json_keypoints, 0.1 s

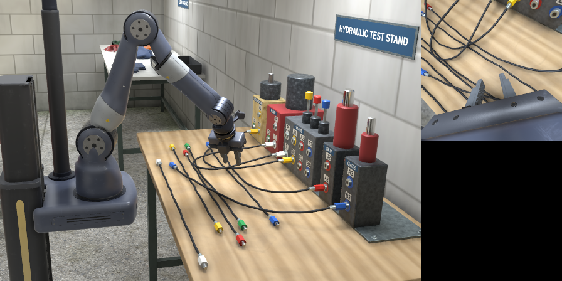R 497 22 117, 31 39 -87, 80 -60 1, 36. Base. Camera 49 -1508 694, 23 93 -30, 97 -23 2
{"arm": {"points": [460.5, -25.1, 221.0, 475.0, 38.5, 116.3, 519.9, 4.7, 117.1]}, "base": [0.0, 0.0, 0.000]}

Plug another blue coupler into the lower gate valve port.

{"arm": {"points": [439.7, 17.4, 219.4, 443.6, 82.9, 115.1, 493.2, 56.3, 115.4]}, "base": [-0.2, 0.0, 0.000]}
